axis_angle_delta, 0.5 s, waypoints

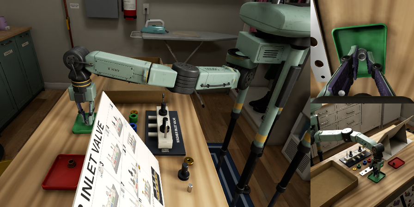R 873 194 911, 0 0 -100, 100 0 0, 16. Base. Camera 638 844 1383, -4 -85 -52, -100 2 4

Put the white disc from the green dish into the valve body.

position: -0.1 0.0 1.2; gripper: 0.9
base: -0.1 0.0 0.0
